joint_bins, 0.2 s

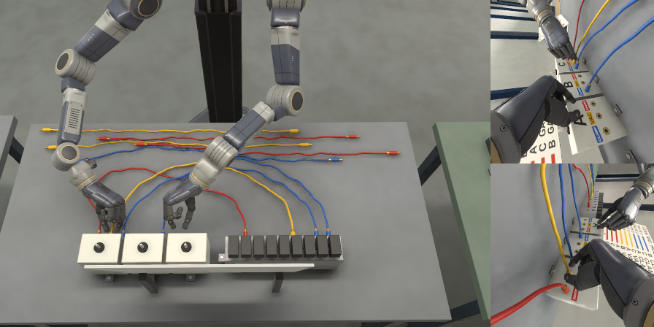R joints 56 58 -76 59 111 -45 -130, 666 -297 56, 78 -1 -63, 5 100 4, 6, tips 15 32 124, 15 62 125, 6 43 74, -10 40 65, -22 40 58. L joints -3 53 -41 59 44 -44 -72, 679 -95 114, 73 -3 -68, 0 100 -4, 7, tips 15 -31 124, 15 -63 126, 6 -44 74, -9 -40 66, -21 -39 59. Torso joints 608. Base. Camera 1076 81 1202, -47 1 -88, 1 100 0

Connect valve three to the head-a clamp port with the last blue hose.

128 128 128 129 128 128 129 17 128 128 128 128 127 128 128 128 129 128 128 128 128 128 128 128 128 128 128 128 128 128 19 128 128 128 128 128 128 128 128 128 128 128 128 128 128 128 128 128 128 128
